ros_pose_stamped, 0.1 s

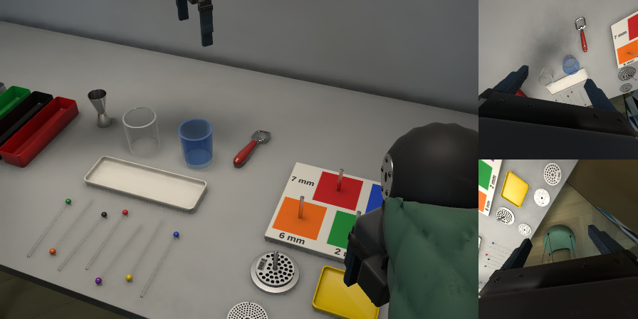R 628 -128 284, 0 0 -100, 0 -100 0, 110. L 697 550 290, 0 0 -100, 0 -100 0, 110. Camera 373 -297 765, 32 66 -68, 89 -45 -1
right_pose: {position: {x: 0.6281, y: -0.1276, z: 0.2845}, orientation: {x: 1.000, y: 0.000, z: -0.001, w: 0.001}}
right_gripper: {position: 0.1100}
left_pose: {position: {x: 0.6965, y: 0.5498, z: 0.2902}, orientation: {x: 1.000, y: -0.001, z: -0.001, w: 0.001}}
left_gripper: {position: 0.1100}

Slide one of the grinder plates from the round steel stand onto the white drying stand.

right_pose: {position: {x: 0.6276, y: -0.1278, z: 0.2844}, orientation: {x: 1.000, y: 0.000, z: -0.001, w: 0.001}}
left_pose: {position: {x: 0.6961, y: 0.5449, z: 0.2883}, orientation: {x: 1.000, y: 0.000, z: -0.001, w: 0.000}}
